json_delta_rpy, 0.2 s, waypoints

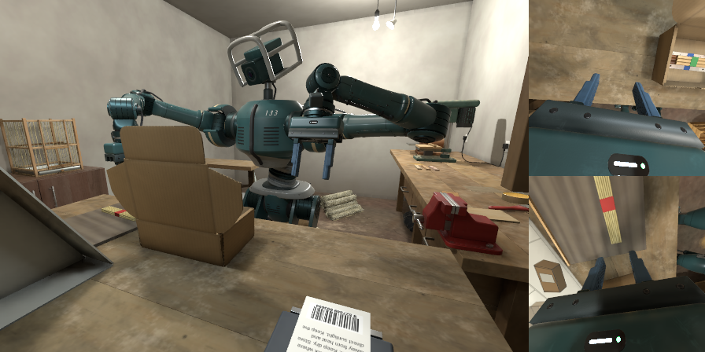R 491 -199 121, 0 0 -100, -100 -1 0, 43. L 396 298 183, 31 0 -95, -1 -100 -1, 59. Base. Camera 906 464 298, -85 -47 -23, -48 88 -1

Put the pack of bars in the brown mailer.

{"right": {"position": {"x": 0.3, "y": -56.8, "z": -3.0}, "rotation": {"roll": -0.4, "pitch": 0.2, "yaw": -1.0}, "grip": 0.38}, "left": {"position": {"x": 0.0, "y": 0.0, "z": 0.1}, "rotation": {"roll": 0.1, "pitch": 0.0, "yaw": 0.0}}}
